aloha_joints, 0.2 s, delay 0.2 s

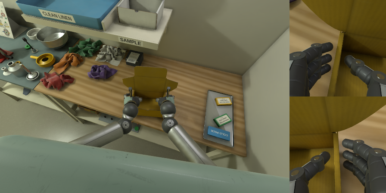R joints 4 7 -42 88 32 -50 99, 569 -57 84, 68 1 -74, 6 -100 4, 22, tips 0 -23 145, 23 17 146, 0 16 147, -23 17 146. L joints 6 21 -52 93 43 -52 115, 549 153 81, 71 14 -69, 17 -99 -3, 22, tips 0 21 143, 23 -17 146, 0 -18 146, -23 -19 146. Torso joints 927. Base. Head 8 59. Camera 121 11 838, 51 8 -86, 15 -99 0
[0.103, 0.362, -0.915, 1.624, 0.748, -0.900, 2.007, 0.17, 0.000, 0.021, 0.143, 0.023, -0.017, 0.146, 0.000, -0.018, 0.146, -0.023, -0.019, 0.146, 0.077, 0.116, -0.733, 1.544, 0.555, -0.868, 1.722, 0.17, 0.000, -0.023, 0.145, 0.023, 0.017, 0.146, 0.000, 0.016, 0.147, -0.023, 0.017, 0.146, 0.927, 0.000, 0.000, 0.000, 0.147, 1.028]

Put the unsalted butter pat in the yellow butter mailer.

[0.046, 0.577, -0.943, 1.858, 0.745, -0.915, 1.911, 0.41, 0.000, 0.036, 0.145, 0.023, -0.033, 0.147, 0.000, -0.033, 0.146, -0.023, -0.033, 0.146, 0.003, 0.322, -0.764, 1.830, 0.550, -1.076, 1.545, 0.46, 0.000, -0.041, 0.145, 0.023, 0.037, 0.147, 0.000, 0.037, 0.147, -0.023, 0.037, 0.146, 0.927, 0.000, 0.000, 0.000, 0.147, 1.028]
